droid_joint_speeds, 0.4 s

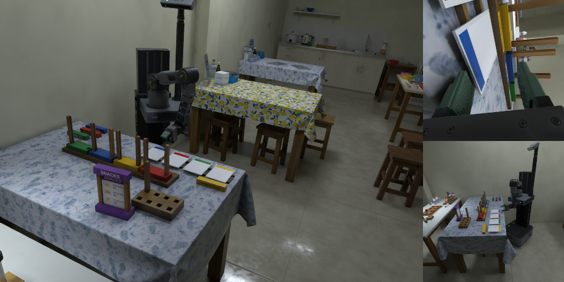R joints -24 64 131 -113 83 105, 410 -30 56, 69 -69 -22, 15 -16 98, 61. Torso joints 553. Base. Camera 2018 -390 839, -84 35 -42, 34 94 8

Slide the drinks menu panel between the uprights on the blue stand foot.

[0.14, 0.07, -0.11, -0.13, 0.00, -0.08, 0.36, 0.000, 0.000, 0.000, 0.000]
